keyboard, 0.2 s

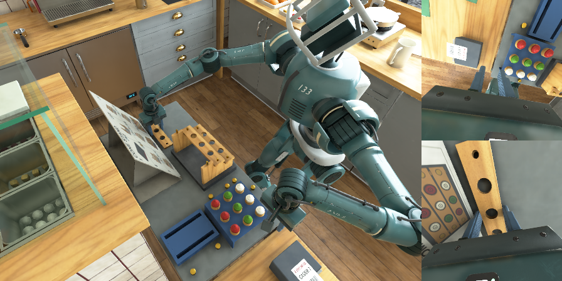R -269 952 855, 0 100 -1, 81 1 59, 45. L 176 749 315, -1 100 0, -61 0 79, 29. Base. Camera 966, -1 77 64, 100 1 0

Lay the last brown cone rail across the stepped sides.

R> r13 x10
